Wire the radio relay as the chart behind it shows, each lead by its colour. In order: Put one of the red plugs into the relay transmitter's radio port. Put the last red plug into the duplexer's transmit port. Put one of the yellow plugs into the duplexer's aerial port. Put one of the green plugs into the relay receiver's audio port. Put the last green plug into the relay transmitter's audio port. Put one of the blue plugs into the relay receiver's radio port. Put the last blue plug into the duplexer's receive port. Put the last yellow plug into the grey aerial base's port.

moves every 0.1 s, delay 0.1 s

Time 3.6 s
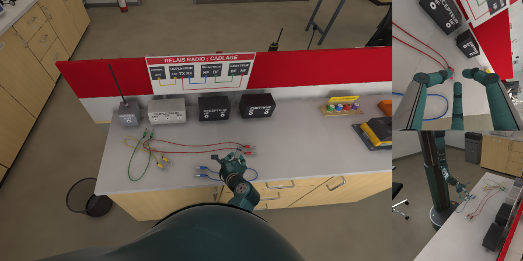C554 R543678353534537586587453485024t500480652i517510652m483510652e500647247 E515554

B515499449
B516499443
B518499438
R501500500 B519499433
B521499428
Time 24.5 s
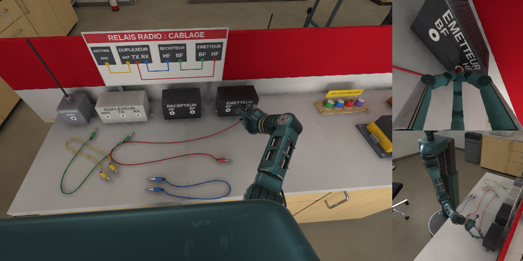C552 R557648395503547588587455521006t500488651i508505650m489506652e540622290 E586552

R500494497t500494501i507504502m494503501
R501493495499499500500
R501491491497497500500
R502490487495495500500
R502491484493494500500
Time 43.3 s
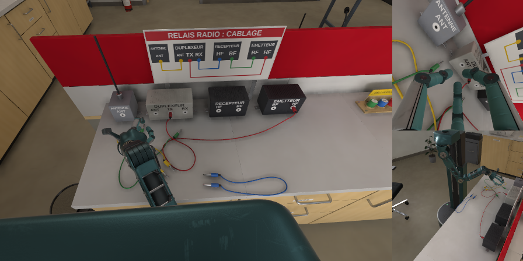C552 R446641370503539592588454516023t500480653i517510652m483510653e487639268 E586552

B431500502
B429500501
B430500501
B432500501
B435500501
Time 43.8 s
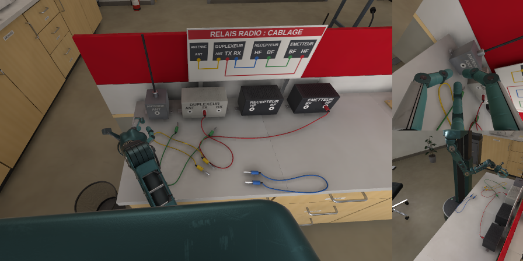C552 R446641370504539592587454516023t500480653i517510652m483510653e487639268 E586552

B440500501
B446500501
B452500501
B460500501
B469500500
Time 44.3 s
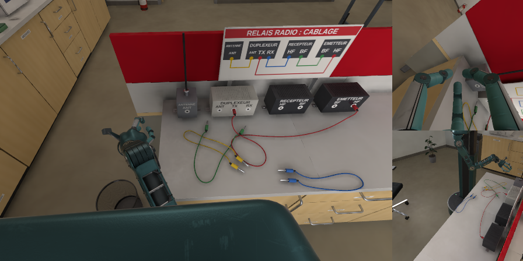C552 R447641370504539592587454516023t500480653i517510652m483510653e490639268 E586552

B479500500
B488500500
hold
hold
hold
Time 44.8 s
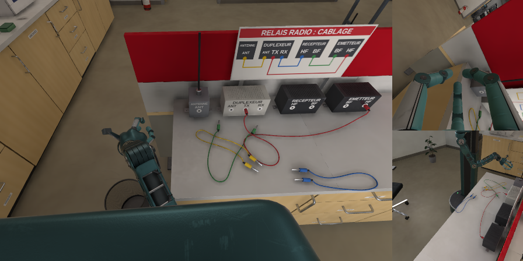C552 R446641370504539592588454516023t500480653i517510652m483510653e491639269 E586552

hold
hold
R500496495500504501500 B500500500
R504491491499509501500
R516490488499517502500
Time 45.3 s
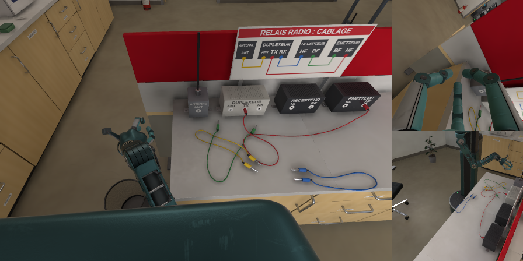C552 R447640368507539592588455512023t500480653i517510652m483510653e490639268 E586552

R529492488499523503500
R537496491498527504500
R542500494498528504500
R544501496498528504500
R544503497498529504500
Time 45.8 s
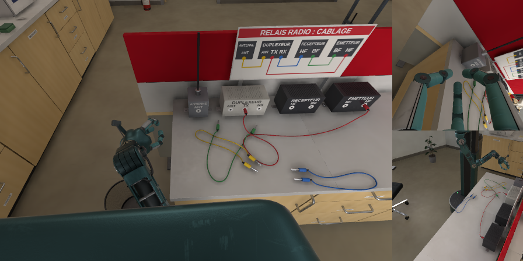C552 R465637363543543579588460474023t500480653i517510652m483510653e489639267 E586552

R543503498498529504500
R543503499498528504500
R544503499498528504500
R544503499498528504500
R544503499498528504500
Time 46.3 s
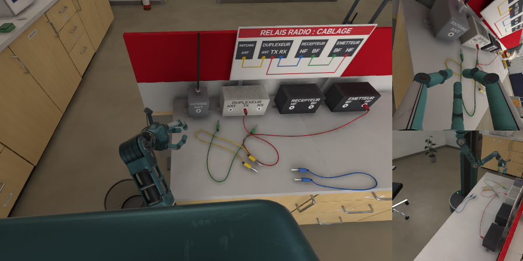C552 R490639361573550546566465434023t500480653i517510652m483510653e489636274 E586552

R545503499498528504500
R545504499498528504500
R545504500498528504500
R545504500498528504500
R546504499498528504500
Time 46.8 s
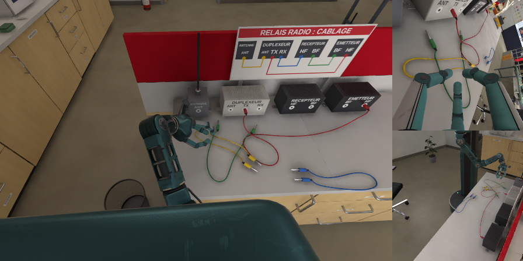C552 R514641360582557502527465410023t500480653i517510652m483510653e493629288 E586552

R545505498498527504500
R544506498498527504500
R539507496498525504500
R532507495499520503500
R522507495499514502500
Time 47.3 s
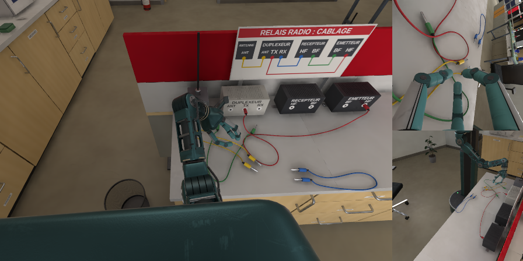C552 R537645357569562462484462409023t500480653i517510652m483510653e503619300 E586552

R512507496500509502500
R504504497500504501500
hold
hold
hold
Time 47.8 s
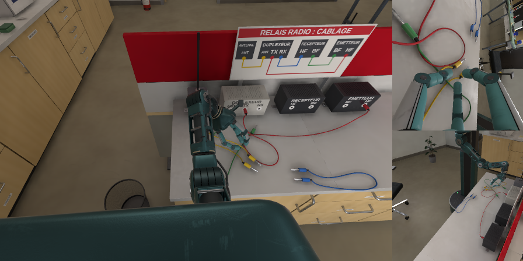C552 R541647355563563454474461411023t500480653i517510652m483510653e506618302 E586552

hold
R504500496500500503500
R510499491499500506500
R517498484499501510500
R523497479498502513500
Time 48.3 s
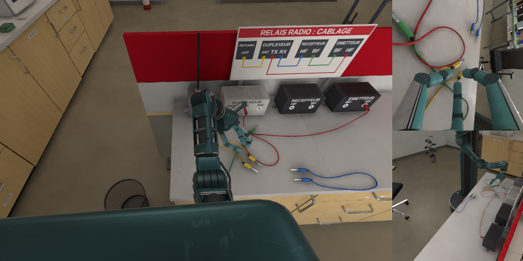C552 R545647352557568454477458412023t500480653i517510652m483510653e509620300 E586552

R527497475498502516500
R528498474498502517500
R528501474498502517500
R527504474497502517500
R523511478498502516500
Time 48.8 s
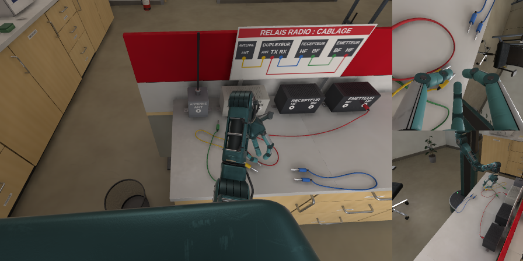C552 R558647338533580449489450414023t500480653i517510652m483510653e524623295 E586552

R518516484498502513500
R511517490498502509500
R505515495
R501511498500500501500
R500506500
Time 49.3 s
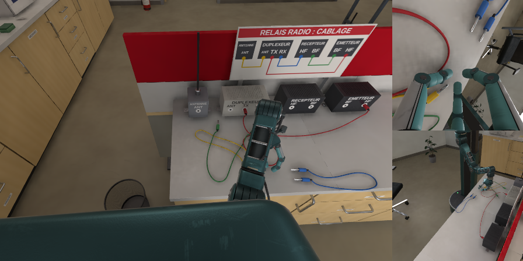C552 R563655333520582447494447416023t500480653i517510652m483510653e530625291 E586552

R500503500
R500502501
R501501505
R501500509
R502500514t500498500
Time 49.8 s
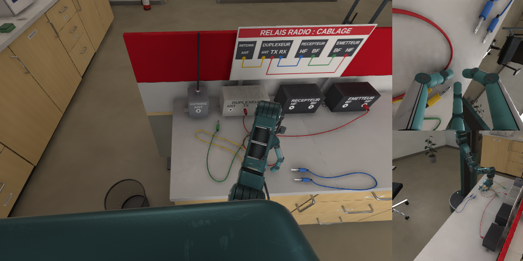C552 R564656335520582447494447415023t500481652i517510652m483510653e531624293 E586552

R502500516t500498500
R501500518t500497501
R500500519
R499500519t500497501
R498500517
